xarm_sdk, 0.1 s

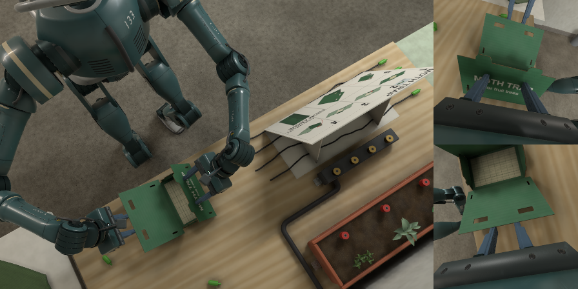R 478 -288 886, 10 41 -91, 98 -22 1, 36. L 522 -80 893, -15 -68 -72, -98 21 1, 70. Base. Camera 688 -131 1865, -22 19 -96, 65 76 0
right.set_servo_cartesian([478.1, -287.7, 885.7, 179.4, -25.0, 77.7])
right.set_gripper_position(279)
left.set_servo_cartesian([522.0, -80.0, 893.1, 178.8, -44.0, -101.2])
left.set_gripper_position(539)
base.move(0.0, 0.0, 0.0)

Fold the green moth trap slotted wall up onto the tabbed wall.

right.set_servo_cartesian([478.2, -284.0, 889.9, 179.3, -26.9, 77.7])
left.set_servo_cartesian([521.5, -81.1, 892.4, 178.9, -43.9, -101.3])
